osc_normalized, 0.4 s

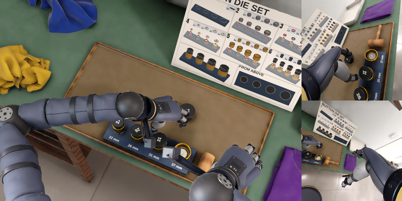R 432 5 396, 0 0 -100, 100 0 0, 96, tips 15 -12 123, 21 106 124, 4 106 125, -13 107 122, -28 104 102. L 525 227 106, 0 0 -100, -87 50 0, 61, tips 15 -9 125, 24 -85 126, 7 -85 125, -10 -41 62, -22 -40 56. Camera 147 -38 1321, 31 27 -91, 65 -76 0

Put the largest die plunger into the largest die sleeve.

[0.000, 0.000, 0.000, 0.000, 0.000, 0.000, -1.00, 0.000, 0.000, 0.000, 0.000, 0.000, 0.000, 0.000, 0.000, 0.000, 0.000, 0.000, 0.000, 0.000, 0.000, 0.000, 0.482, 0.013, -0.106, 0.000, 0.000, 0.000, -0.28, 0.000, 0.000, 0.000, 0.000, 0.000, 0.000, 0.000, 0.000, 0.000, 0.000, 0.001, 0.008, -0.001, -0.001, 0.006]
